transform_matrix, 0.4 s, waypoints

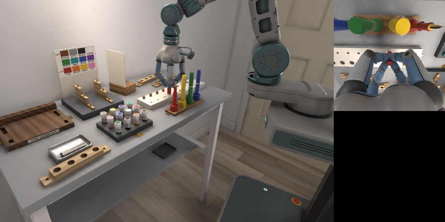R 563 108 81, 0 0 -100, 85 53 0, 9, tips 0 -14 156, 14 0 156, 0 15 156, -14 0 157. Base. Camera 173 850 408, 41 -77 -48, -87 -49 4
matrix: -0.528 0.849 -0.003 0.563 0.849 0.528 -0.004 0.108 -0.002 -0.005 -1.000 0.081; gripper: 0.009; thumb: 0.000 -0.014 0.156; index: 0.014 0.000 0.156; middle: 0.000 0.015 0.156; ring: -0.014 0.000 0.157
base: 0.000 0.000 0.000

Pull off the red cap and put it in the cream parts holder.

matrix: -0.527 0.850 0.001 0.563 0.850 0.527 -0.004 0.110 -0.004 -0.001 -1.000 0.071; gripper: 0.000; thumb: 0.000 0.009 0.142; index: -0.019 0.000 0.131; middle: -0.001 -0.019 0.131; ring: 0.022 0.000 0.130
